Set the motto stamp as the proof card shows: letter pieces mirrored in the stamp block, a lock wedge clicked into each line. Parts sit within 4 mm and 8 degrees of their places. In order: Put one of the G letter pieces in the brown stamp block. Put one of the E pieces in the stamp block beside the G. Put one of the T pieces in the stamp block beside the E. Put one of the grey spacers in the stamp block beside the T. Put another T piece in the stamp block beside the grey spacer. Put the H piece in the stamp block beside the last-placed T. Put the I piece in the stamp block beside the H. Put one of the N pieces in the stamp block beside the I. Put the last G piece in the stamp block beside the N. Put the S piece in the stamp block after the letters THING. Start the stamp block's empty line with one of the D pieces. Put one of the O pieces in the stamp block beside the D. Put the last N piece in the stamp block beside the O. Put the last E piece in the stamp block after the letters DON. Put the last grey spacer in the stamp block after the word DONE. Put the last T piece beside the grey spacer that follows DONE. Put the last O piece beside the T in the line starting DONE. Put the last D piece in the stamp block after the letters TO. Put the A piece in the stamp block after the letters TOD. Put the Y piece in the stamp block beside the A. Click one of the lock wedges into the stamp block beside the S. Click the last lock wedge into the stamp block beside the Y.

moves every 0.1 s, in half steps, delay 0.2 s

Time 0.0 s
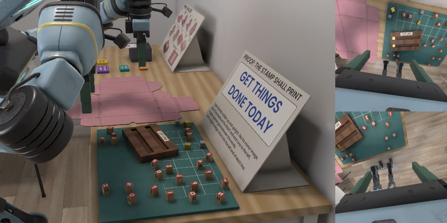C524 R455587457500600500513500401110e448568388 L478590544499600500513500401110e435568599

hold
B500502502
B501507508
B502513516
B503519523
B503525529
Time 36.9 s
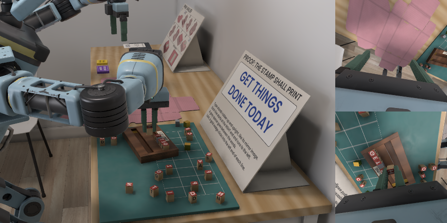C524 R487637522499600500405499469017e470585448 L452590617499600500542500409110e394568656

Re501498502
hold
hold
hold
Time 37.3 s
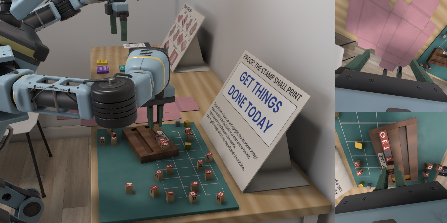C524 R489638526499600501409500459017e471585451 L452590617499600500542500409110e394568656

hold
R502516499499502498500
R503532498498502497500
R502534496
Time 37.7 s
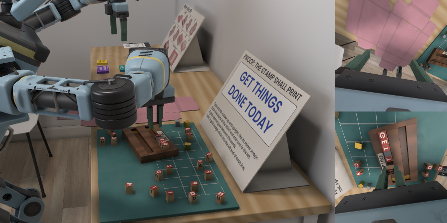C524 R489638526500600501409500460017e471585451 L452590617499600500542500409110e394568656

R503526493
R501516495
R501508497500500500515
R500502500500500500513
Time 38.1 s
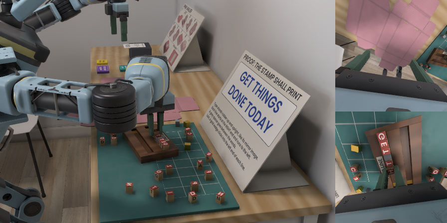C524 R490645525501600500408501460017e470588450 L452590617499600500542500409110e394568656

hold
hold
R500498500
R500488500
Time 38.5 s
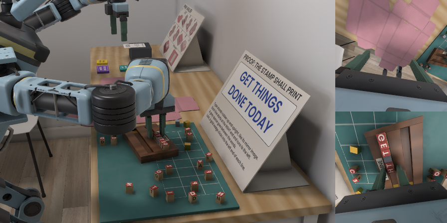C524 R490645525501600500408501460030e470588450 L452590617499600500542500409110e394568656

R501480497
R502474485500502500500
R506474464
R513484429500504500500
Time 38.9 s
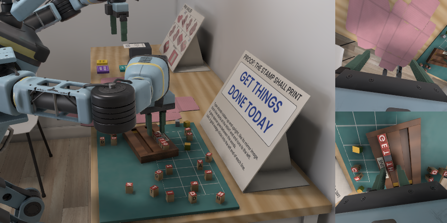C524 R490642523501600500408501461030e470587449 L452590617499600500542500409110e394568656

R517496398500506500500e453494416
R520500380500508500500
R521500373500508500500
R521502373500508500500
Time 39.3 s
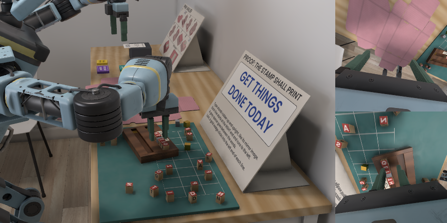C524 R494639503501600500406501465030e460586433 L452590617500600500542500409110e394567656

R522500372500508500500
R522500372498508501500
R520502375498508501500
R519510390500506500500
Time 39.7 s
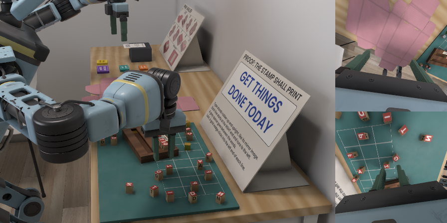C524 R498640474501600501404501470030e445588417 L452590617499600500542500409110e394568656

R516518408499506498500
R509520443
R504518476
R501510495
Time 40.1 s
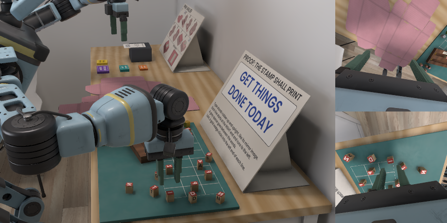C524 R501643455501600501403501474030e437588411 L452590617499600500542500409110e394568656

hold
R500500500
hold
R500502500
R500516500501500502500
R500528500
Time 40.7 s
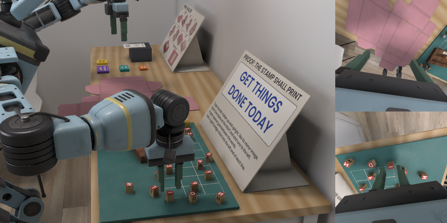C524 R501644454501600500403501474030e436589411 L452590617499600500542500409110e394568656

R500526500
R500516500500500500484
hold
hold
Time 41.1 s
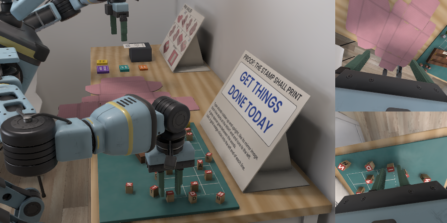C524 R501649454500600501403501474030e437589411 L452590617499600500542500409110e394568656

hold
R500496500
R499478498
R498456501
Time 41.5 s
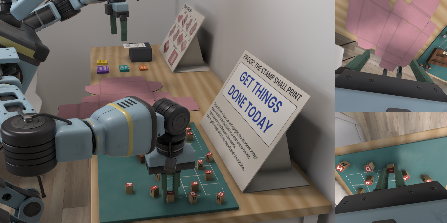C524 R501649454500600501403500474017e437589411 L452590617499600500542500409110e394568656

R498442515
R494444536500498500500
R488466568500496500500
R483488599500494500500
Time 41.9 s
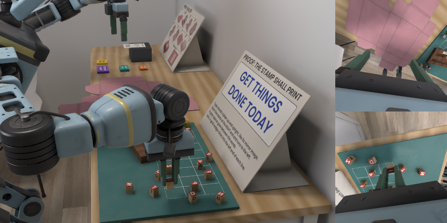C524 R501638457501600501404501474017e438588412 L452590617499600500542500409110e394568656

R479498619498494501500e556490541 Le500502500
R477500624500494500500
R477500624500492500500
R476502622501492502500
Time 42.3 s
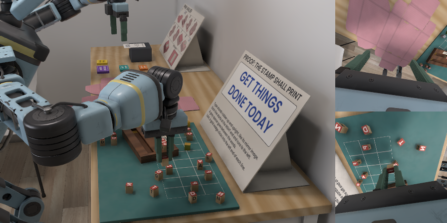C524 R497636482501600500405501469017e449586420 L452590617499600500542500409110e394568656

R477500624501492502500e563490572
R477500624500494500500
R480502620502494499500
R480504613503494501500
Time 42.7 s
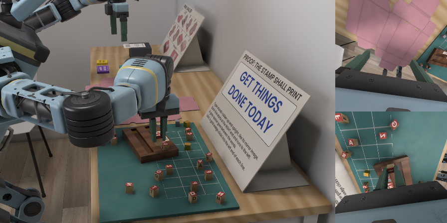C524 R492637509500600500407500464017e464585437 L452590617499600500542501409110e394569656

R484508585501494502500
R488506554500496500500
R494504525
hold
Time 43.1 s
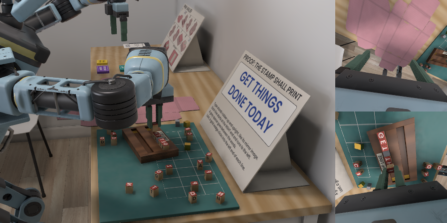C524 R488638528500600500408500460017e472585453 L452590617499600500542500409110e394568656

R500500500
hold
R500502500
R502516499502500499500
R502532499502498499500
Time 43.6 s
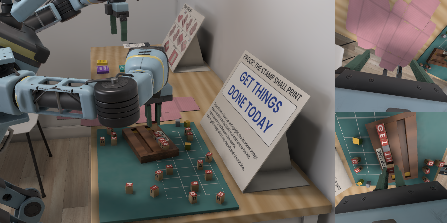C524 R488638529500600500408500460017e472585454 L452590617499600500542500409110e394568656

R503534498
R504526495
R502516496
R501506497500500500513
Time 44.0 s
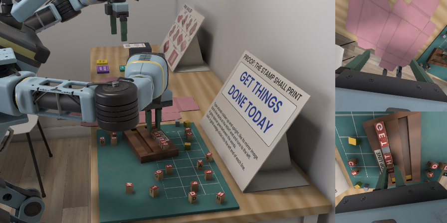C524 R488644529500600501409501460017e472588453 L452590617499600500542500409110e394568656

hold
R500500500
hold
R501498502
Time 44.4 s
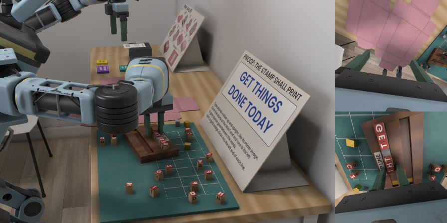C524 R488645528500600501409501460030e472589452 L452590617499600500542500409110e394568656

R500490500
R501480497
R507474489500498500500
R517474473500496500500
R532484445500492500500
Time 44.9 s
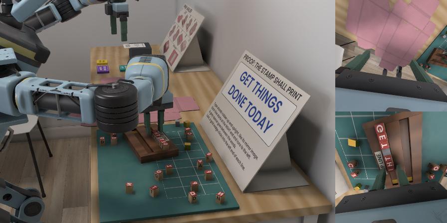C524 R489642528501600501409501459030e471587452 L452590617499600500542500409110e394568656

R545496421500486500500
R551500408500484500500e470496443
R557500405500484500500
R557500405499484498500
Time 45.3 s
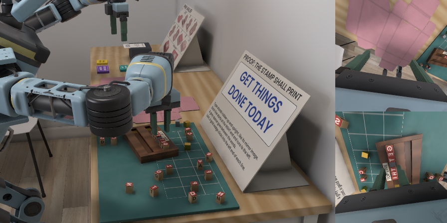C524 R497640514500600501412501452030e466587441 L452590617499600500542500409110e394568656

R555502403499482498500
R557500402500482500500
R555500403500484500500
R555500403499484498500
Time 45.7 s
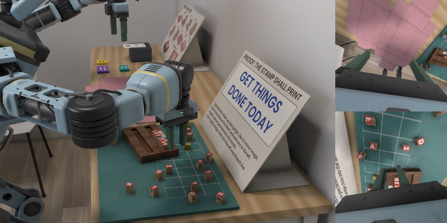C524 R509640493501600501419501441030e459588431 L452590617499600500542500409110e394568656

R557500402499482498500
R558500403500482500500
R555502406500484500500
R549510416497486499500
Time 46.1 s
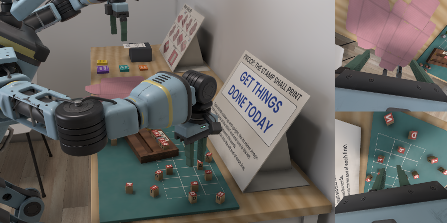C524 R522640471500600502428501431030e457588428 L452590617499600500542500409110e394568656

R542518430497488499500e508498509
R526520458499492498500
R511514484
R505510497
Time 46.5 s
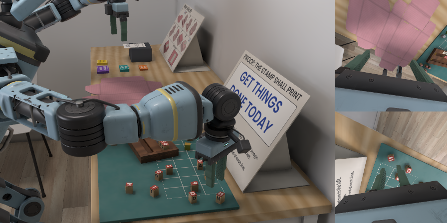C524 R531642453500600501435501424030e458589429 L452590617499600500542500409110e394568656

hold
hold
R498498501
hold
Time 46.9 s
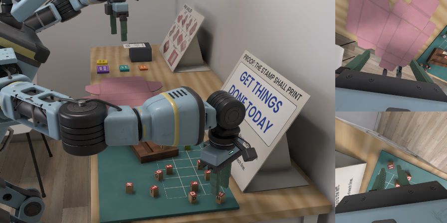C524 R532644453500600501435501424030e458589429 L452590617499600500542500409110e394568656

R500502500500498500500
R500516500
R499528498500498500500
R499526498
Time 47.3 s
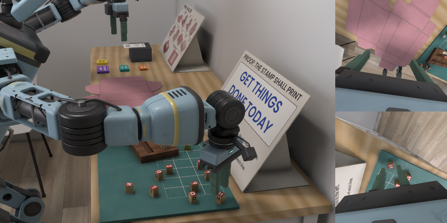C524 R532644453501600501436501423030e458589429 L452590617499600500542500409110e394568656

R500516500500500500484
hold
R500502500
hold
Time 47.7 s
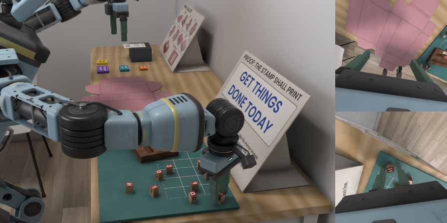C524 R532649452500600501436501423022e458590429 L452590617499600500542500409110e394568656

R500498500
R500478500
R499456503
R491444512500502500500
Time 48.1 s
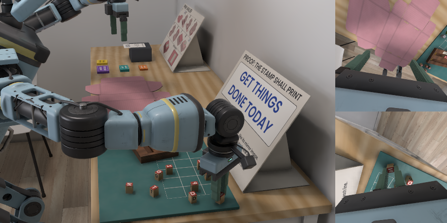C524 R532649452500600501436501423017e458590429 L452590617499600500542500409110e394568656

R481444530500504500500
R465464561500510500500
R449488590498516501500
R442500604499518503500e500492500
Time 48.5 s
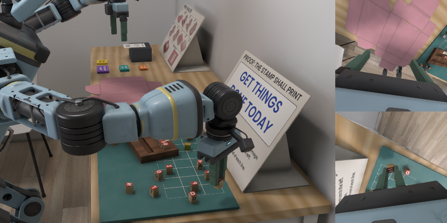C524 R529637458501600501434502425017e457587428 L452590617499600500542500409110e394568656

R438500610501518502500e505494509
R435500612501518502500e516498518
R434502611501518502500e521496527
R435500612500518500500
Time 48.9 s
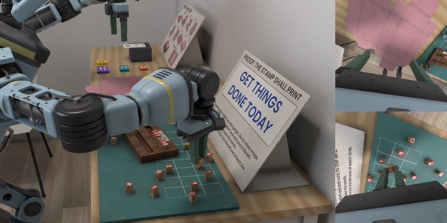C524 R516636481501600500425501434017e458586430 L452590617499600500542500409110e394568656

R436500614502518499500
R437502611501518502500
R436502610501518502500
R437504609501518502500e536494570
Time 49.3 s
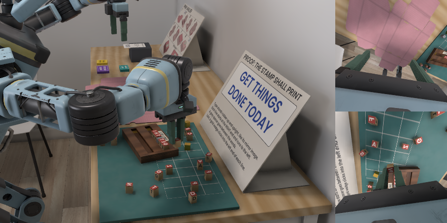C524 R502636505501600500416501445017e465586439 L452590617499600500542500409110e394568656

R442506601500518500500e532492572
R455506577502514499500e523498556
R472506550503508501500e513498537
R487504522501504502500e506500517
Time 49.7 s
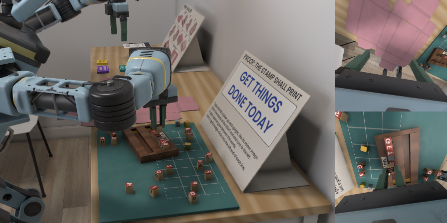C524 R489637528501600500410501457017e472585454 L452590617499600500542500409110e394568656

hold
hold
hold
R501516502
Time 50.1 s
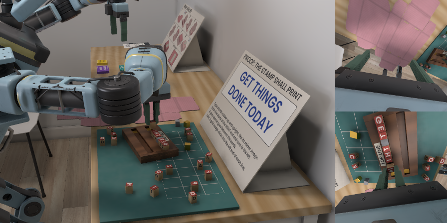C524 R486638533501600500409501459017e473585456 L452590617499600500542500409110e394568656

R501530502
R503534498
R504526495
R502516496
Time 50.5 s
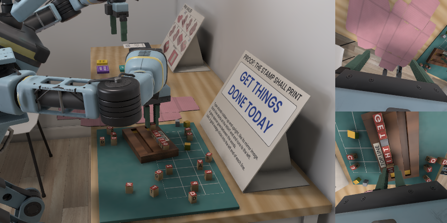C524 R487642533500600500409500459017e473587456 L452590617499600500542500409110e394568656

R501506497502502499514
R500502500502502499511
R500500500500500500500
hold
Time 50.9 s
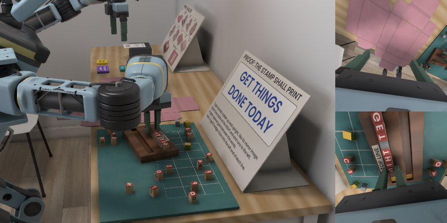C524 R487645532501600501408501460032e473589455 L452590617499600500542500409110e394568656

R500498500
R500490500
R501480497
R502474485500496500500
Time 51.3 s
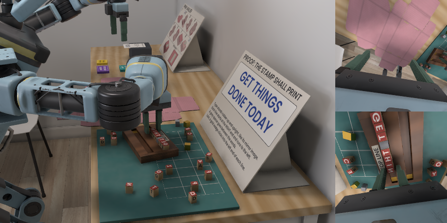C524 R487645532501600501408501460028e473588456 L452590617499600500542500409110e394568656

R506474464500492500500
R510484428500484500500
R514496396500478500500
R516500377500474500500e445498402
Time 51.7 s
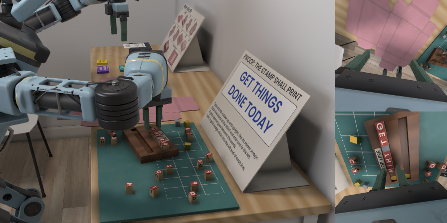C524 R488640526501600501410501456028e469587448 L452590617499600500542500409110e394568656

R518500372500472500500
R518500372500472500500
R517504375497472499500
R516510387497476499500
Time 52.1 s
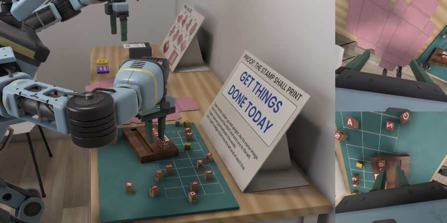C524 R491639499501600502421502438028e455587426 L452590617499600500542500409110e394568656

R513518406498480501500
R509520443500488500500
R504518476500494500500
R500510493
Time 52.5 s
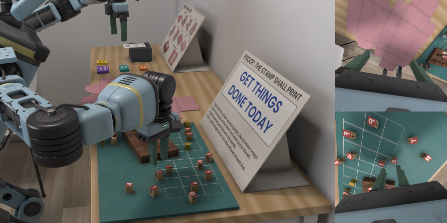C524 R494642476501600501433501426028e444589416 L452590617499600500542500409110e394568656

hold
R500500500
hold
R501504502
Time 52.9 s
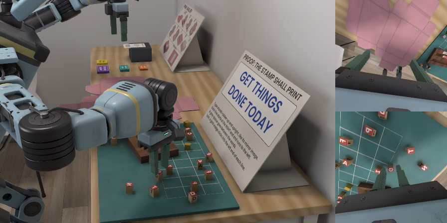C524 R495644475501600501434501425028e443589416 L452590617499600500542500409110e394568656

R501516502497500499500
R501528502
R501526502
R500516500500502500486
hold
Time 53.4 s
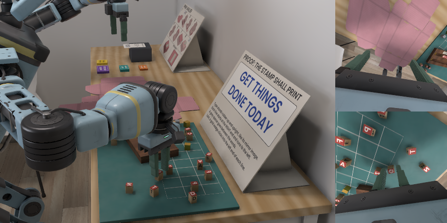C524 R495648475501600500434500425028e444590416 L452590617499600500542500409110e394568656

R500502500
hold
R500498500
R500478500
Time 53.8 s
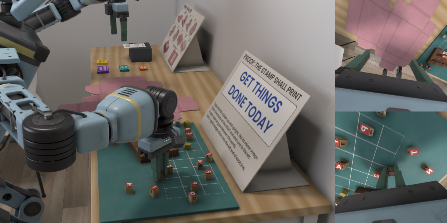C524 R495649475501600500433500425017e444590416 L452590617499600500542500409110e394568656

R500454500
R499442503500504500500
R498444508500512500500
R495464522500536500500
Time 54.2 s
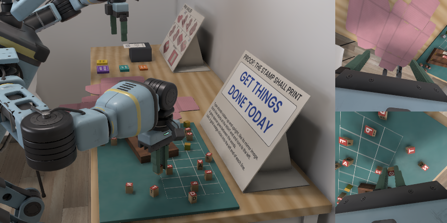C524 R495641475501600500432501426017e444589416 L452590617499600500542500409110e394568656

R494488536500560500500
R493500546500578500500
R492500552500588500500e531492528 Le500502500
R489500556501594502500e532488530
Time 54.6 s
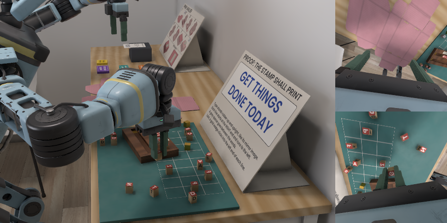C524 R494637482501600500408501460017e448588420 L452590617499600500542500409110e394568656

R491500557501598502500
R491500557500598500500
R491500557500598500500
R491500557502598499500
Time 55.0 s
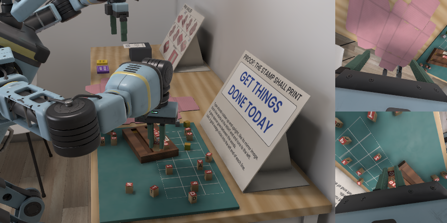C524 R491637495500600499405500531017e456587427 L452590617499600500542500409110e394568656

R491500557502598499500e531492542
R491500557500596500500e529488541
R491500557501596502500e528494542
R491500557501598502500e526494543
